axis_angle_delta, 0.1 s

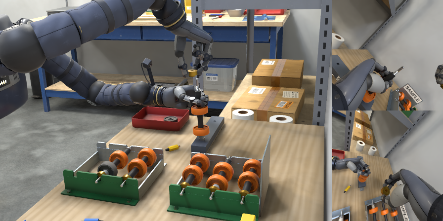R 670 -49 266, 0 0 -100, 75 66 0, 20, tips 15 26 124, 25 61 126, 6 62 125, -10 43 56, -22 42 51. L 676 65 146, 59 -80 -6, -81 -59 -4, 0, tips 16 -40 124, 24 -52 125, 6 -50 124, -10 -40 65, -22 -39 59. Base. Camera 805 -1070 523, -19 92 -33, 98 18 -4

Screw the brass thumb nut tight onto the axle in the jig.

right position: 0.0 0.0 0.0; gripper: 0.5; thumb: 0.3 1.3 -0.3; index: -0.2 -0.8 -0.3; middle: 0.0 -0.5 -0.2; ring: 0.0 0.0 0.0; little: 0.1 -0.1 0.1
left position: -0.1 0.5 -0.1; rotation: -0.99 -0.13 0.00 2.2; thumb: 0.6 -3.9 -2.4; index: -0.6 2.1 -1.2; middle: -0.2 1.7 -1.2; ring: 0.0 0.0 -0.3; little: 0.1 -0.1 -0.3
base: 0.0 0.0 0.0
